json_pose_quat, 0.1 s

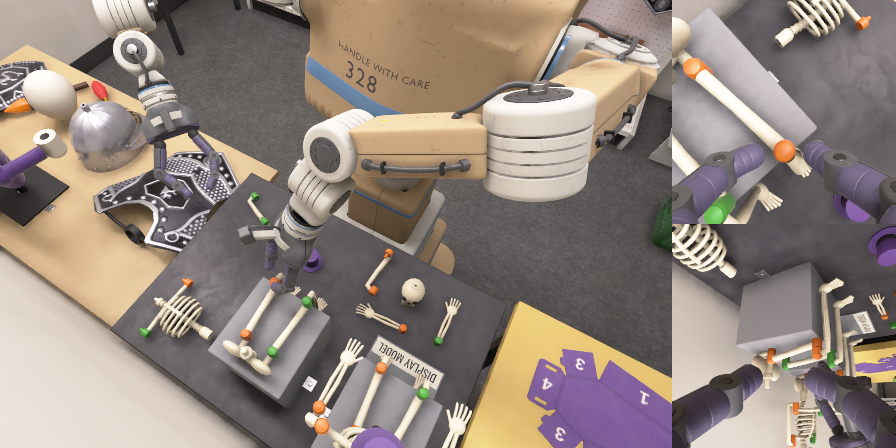R 380 -241 250, 41 65 -64, -85 53 0, 26, tips 0 -22 146, 0 21 146. L 434 -41 200, 32 -25 -91, -63 -78 0, 24, tips 0 20 146, 0 -20 147. Base. Camera 610 195 832, -43 -27 -86, -52 85 0
{"right": {"position": [0.380, -0.241, 0.250], "rotation": [0.370, -0.439, 0.793, 0.205], "gripper": 0.026, "thumb": [0.000, -0.022, 0.146], "index": [0.000, 0.021, 0.146]}, "left": {"position": [0.434, -0.041, 0.200], "rotation": [0.068, 0.922, -0.328, 0.196], "gripper": 0.024, "thumb": [0.000, 0.020, 0.146], "index": [0.000, -0.020, 0.147]}, "base": [0.000, 0.000, 0.000]}

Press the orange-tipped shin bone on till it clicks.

{"left": {"position": [0.434, -0.041, 0.199], "gripper": 0.017, "thumb": [0.000, 0.016, 0.146], "index": [0.000, -0.015, 0.147]}}
